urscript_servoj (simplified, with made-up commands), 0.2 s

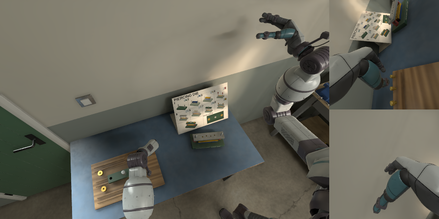R joints 65 39 16 128 23 -91 100, 622 -470 741, 93 36 0, 36 -93 6, 119, tips 21 -14 152, 30 130 154, 6 130 155. L joints 69 42 -58 90 82 -51 -63, 796 132 102, 45 -3 -89, -3 100 -5, 13, tips 21 -35 153, 23 -81 155, 9 -55 93. Torso joints 529. Base. Camera 418 318 1156, 41 -37 -83, -71 -71 -3
right: servoj([1.1367, 0.6778, 0.2710, 2.2403, 0.4061, -1.5839, 1.7487])
right: rq_move(0)
right: set_thumb([0.021, -0.014, 0.152])
right: set_index([0.030, 0.130, 0.154])
right: set_middle([0.006, 0.130, 0.155])
left: servoj([1.2079, 0.7325, -1.0198, 1.5652, 1.4368, -0.8946, -1.1076])
left: rq_move(227)
left: set_thumb([0.021, -0.035, 0.153])
left: set_index([0.023, -0.081, 0.155])
left: set_middle([0.009, -0.055, 0.093])
set_torso([0.529])
set_base([0.000, 0.000, 0.0000])

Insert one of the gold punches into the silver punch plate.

left: servoj([1.1935, 0.7291, -1.0208, 1.5558, 1.4342, -0.8826, -1.1209])
left: rq_move(228)
left: set_thumb([0.022, -0.035, 0.153])
left: set_index([0.023, -0.082, 0.155])
